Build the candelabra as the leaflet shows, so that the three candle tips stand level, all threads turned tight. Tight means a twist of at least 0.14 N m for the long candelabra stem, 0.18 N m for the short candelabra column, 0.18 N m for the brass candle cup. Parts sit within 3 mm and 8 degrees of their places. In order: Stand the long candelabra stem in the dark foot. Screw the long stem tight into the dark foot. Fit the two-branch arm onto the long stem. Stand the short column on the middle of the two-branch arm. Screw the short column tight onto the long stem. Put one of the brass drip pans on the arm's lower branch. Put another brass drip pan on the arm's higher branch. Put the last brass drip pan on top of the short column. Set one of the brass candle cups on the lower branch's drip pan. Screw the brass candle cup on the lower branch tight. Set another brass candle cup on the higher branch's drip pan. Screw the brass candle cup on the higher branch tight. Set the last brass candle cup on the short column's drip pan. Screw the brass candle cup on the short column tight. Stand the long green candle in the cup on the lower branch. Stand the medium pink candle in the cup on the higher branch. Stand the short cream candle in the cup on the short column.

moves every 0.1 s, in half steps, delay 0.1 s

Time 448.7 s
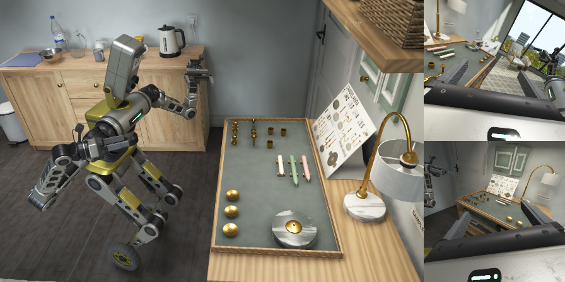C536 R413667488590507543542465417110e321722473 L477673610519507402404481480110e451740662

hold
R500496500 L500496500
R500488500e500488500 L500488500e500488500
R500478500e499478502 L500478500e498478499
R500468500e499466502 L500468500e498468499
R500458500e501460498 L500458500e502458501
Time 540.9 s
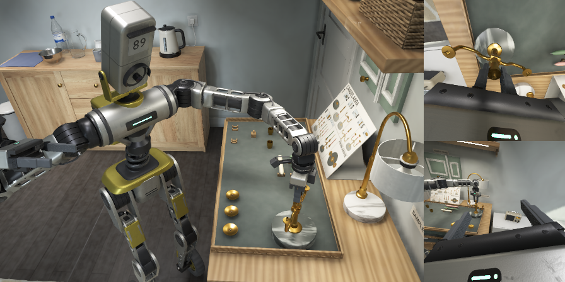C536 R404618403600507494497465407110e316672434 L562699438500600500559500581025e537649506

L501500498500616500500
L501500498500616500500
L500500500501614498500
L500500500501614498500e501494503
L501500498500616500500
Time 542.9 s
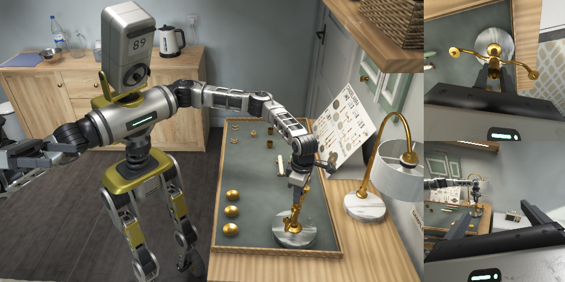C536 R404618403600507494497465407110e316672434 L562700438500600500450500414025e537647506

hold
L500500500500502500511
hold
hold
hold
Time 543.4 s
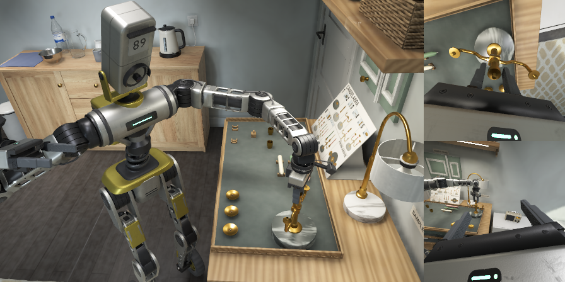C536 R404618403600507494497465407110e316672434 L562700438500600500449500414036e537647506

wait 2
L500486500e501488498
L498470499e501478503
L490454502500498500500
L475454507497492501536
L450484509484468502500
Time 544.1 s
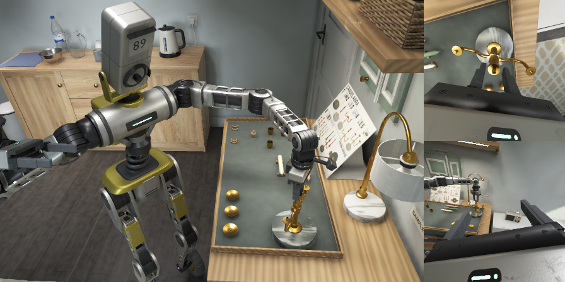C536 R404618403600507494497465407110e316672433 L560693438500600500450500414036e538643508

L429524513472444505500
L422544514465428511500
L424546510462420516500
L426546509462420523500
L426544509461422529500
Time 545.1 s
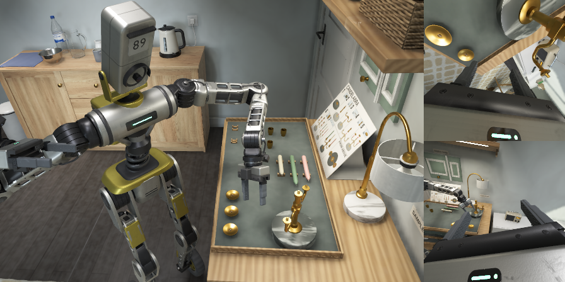C536 R404618403600507494497465407110e316672434 L522712445500587450574467442072e537658543

L427560517500422546500
L437568510500432539500
L450572505501444533500
L468560497502468520500
L487542494500488509500
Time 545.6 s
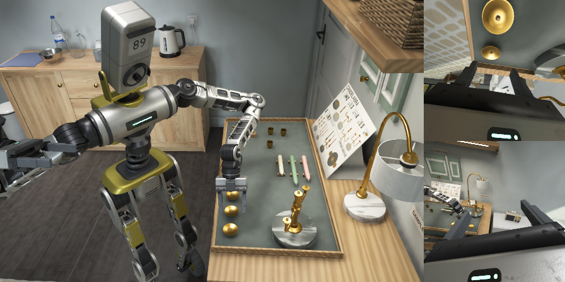C536 R404618403600507494497465407110e316672434 L505729448500587450600498497072e533671541

L498522495
hold
hold
hold
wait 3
L500508496
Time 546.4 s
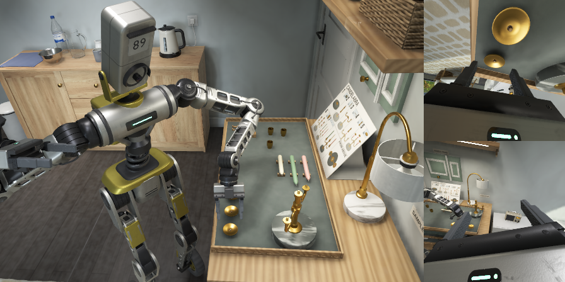C536 R404618403600507494497465407110e316672434 L505733447499587450600500499072e533672540

L500520489
L500536480
L500546474
L500540476
L498528484501498498500
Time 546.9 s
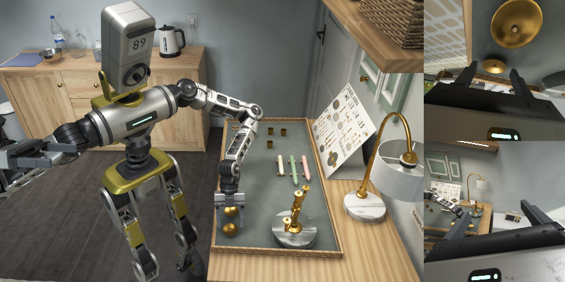C536 R404618403600507494497465407110e316672434 L505742442499587450600500498072e531678535

L499512493
L499504497500500500500
L502500501e505492498
L502500501500500500460
L500498500500500500460
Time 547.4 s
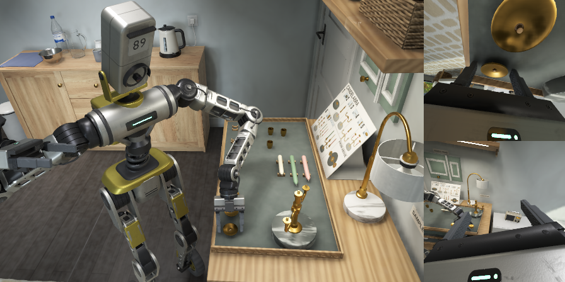C536 R404618403600507494497465407110e316672434 L505743441500587450600500499068e531678533

L500500500500500500460
L500500500500500500490
L500500500500500500490
L500500500500500500490
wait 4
L500486500
L506472502
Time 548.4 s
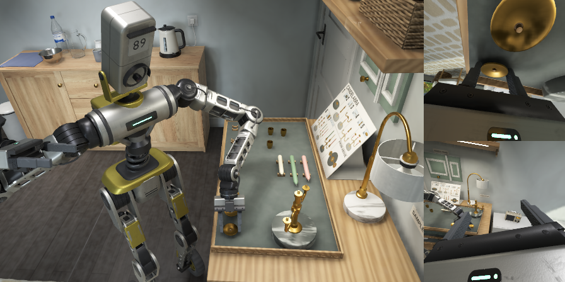C536 R404618403600507494497465407110e316672434 L505743441500587450600500499055e531678533

L533458510502494501500
L563452516502486501500
L582446522504476502500
L591442526506466502500
L595440528506462501500
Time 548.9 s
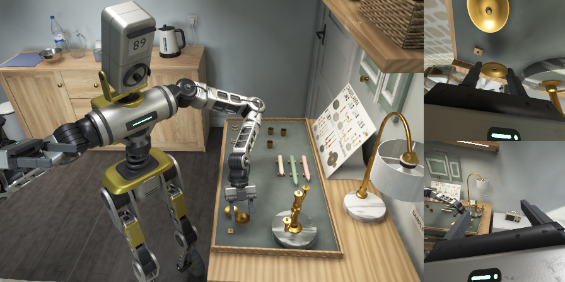C536 R404618403600507494497465407110e316672434 L521729446507588453599501516055e535668540

L597442529504460500500
L597442527503460499500
L597442527501460498500
L595442526499460497500
L597442529499460497500
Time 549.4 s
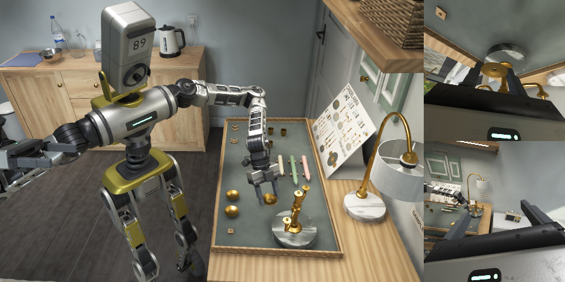C536 R404618403600507494497465407110e316672434 L547714453524589460587499550055e536660547

L597442529497460497500e503470512
L597446527495460496500
L593458521495468496500
L585474515496476498500
L559496506498486499500
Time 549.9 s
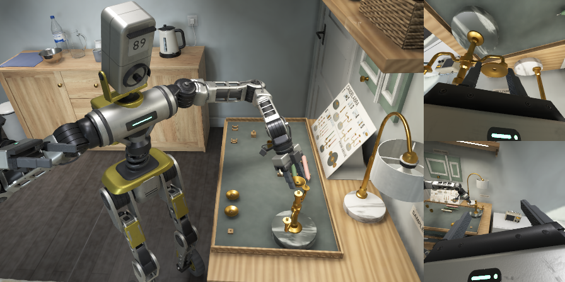C536 R404618403600507494497465407110e316672434 L569702459536587467568500573055e536655549

L529510497
L509514495
L503508497
hold
hold
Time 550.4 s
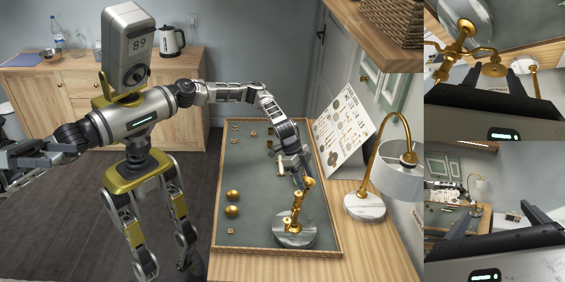C536 R404618403600507494497465407110e316672434 L575704459538587468565500576055e537656547

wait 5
L500502500
L500506500
L498510499
L498510499
L500510500
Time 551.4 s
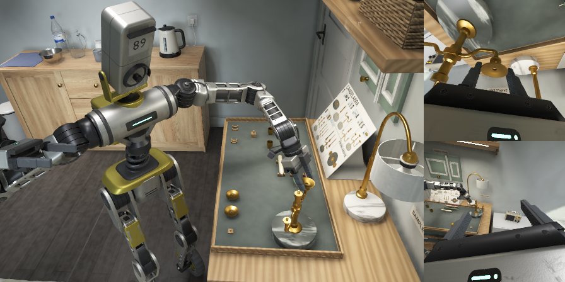C536 R404618403600507494497465407110e316672434 L575705459538587468565500576055e537657546

L500512500
L500512500
L500510500
L500510500
L500510500
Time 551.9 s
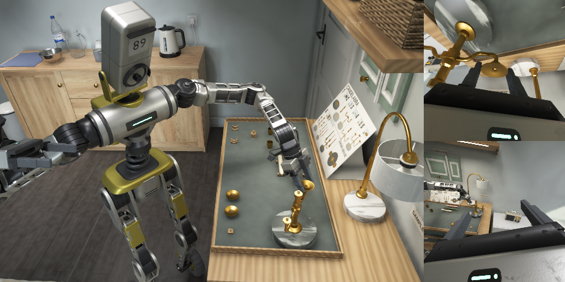C536 R404618403600507494497465407110e316672434 L575708459538587468565500576055e536657546

L500508500
hold
hold
L499502502500500500513
hold
hold
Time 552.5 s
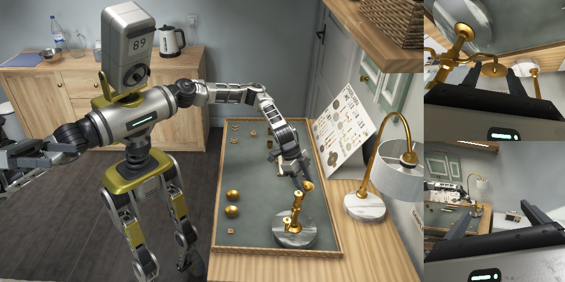C536 R404618403600507494497465407110e316672434 L575709459538587468565500576067e536658547

hold
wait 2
L497488503
L485478509500500500504
L461470516500504500500
L435472520502508501500
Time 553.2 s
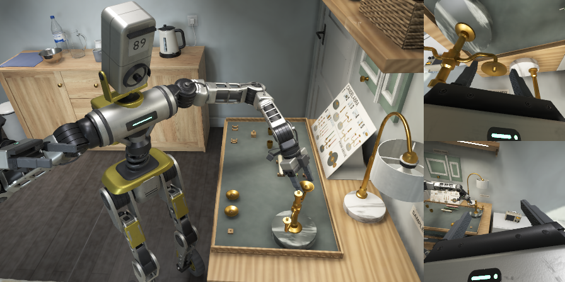C536 R404618403600507494497465407110e316672434 L574707460538587468565500576072e536657548

L411482520504520502500
L394494519505532504500
L387500519505540504500
L385504518503542503500
L385512518503542503500
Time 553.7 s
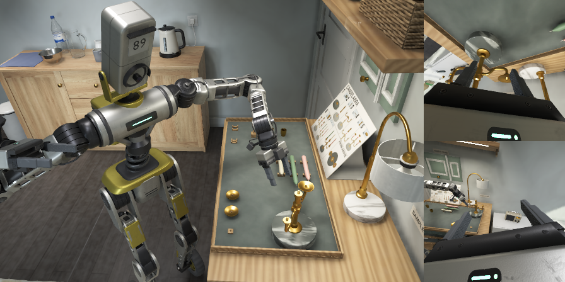C536 R404618403600507494497465407110e316672434 L547703466528588462582499557072e533652559

L387522519501542503500
L393538517499544502500
L400554515497544501500
L412568512496542500500
L422578508496540500500
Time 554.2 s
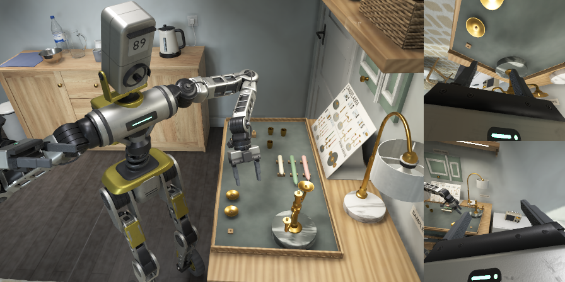C536 R404618403600507494497465407110e316672434 L521711470512588455597500525072e530651564

L438584502496534500500
L456582496496524498500e504534480
L476562494498512499500
L490538493
L497520497
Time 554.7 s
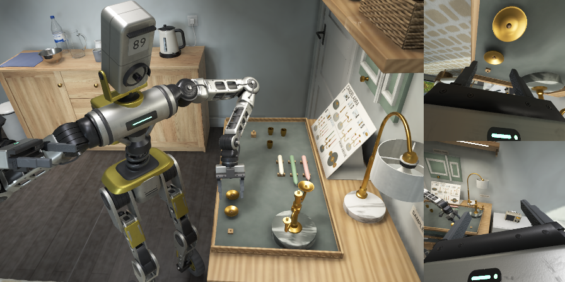C536 R404618403600507494497465407110e316672434 L507732470500587450600499499072e530660560

L501506498500500500500
hold
hold
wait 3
L500510496
L500520489
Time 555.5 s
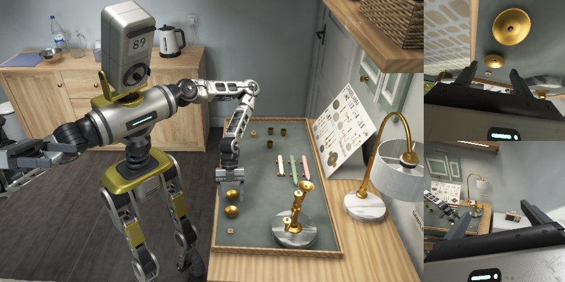C536 R404618403600507494497465407110e316672434 L507733469500587450600499499072e530661560

L500536480499500502500
L500544474
L499538478
L498526484
L499512493
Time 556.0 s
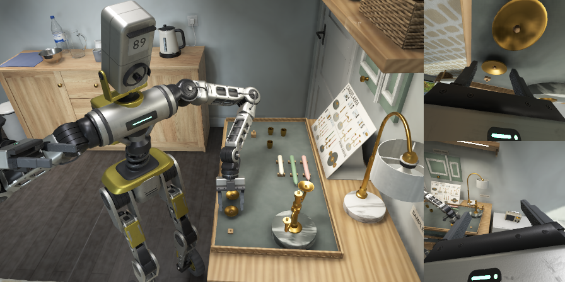C536 R404618403600507494497465407110e316672434 L507742464499587450600500499072e530668554

hold
L500500500
L500500500500502500460
L500500500500502500460
L500500500500500500460
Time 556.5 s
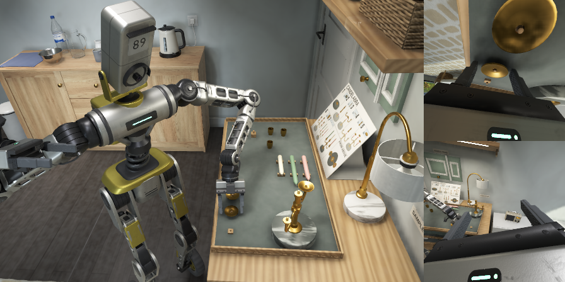C536 R404618403600507494497465407110e316672434 L507743463499587450600500498056e530669553

L500500500500500500490
L500500500500500500490
L500500500500500500490
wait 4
L500488500
L504472495
L520456478500496500500
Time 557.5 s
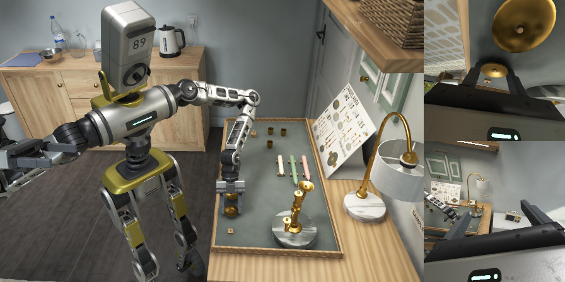C536 R404618403600507494497465407110e316672434 L507742463499587450600500498055e531667554

L537444459500492500500
L548436445502486501500
L555432439502480501500
L558430438503476499500
L558430438501476498500e517490446
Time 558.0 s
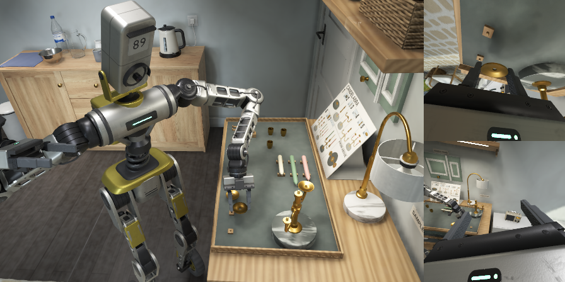C536 R404618403600507494497465407110e316672434 L518726451505587451599501510055e535665545

L558430436500476500500
L558432436500476500500
L558432436500476500500
L558432436498476499500
L560430437498476499500
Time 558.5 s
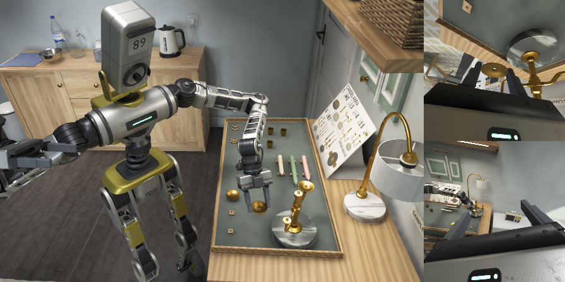C536 R404618403600507494497465407110e316672434 L533708434515587454595500532055e538662529

L558434436499476497500
L556450437499480497500
L550468439496484498500e497482442
L535490459
L518508477
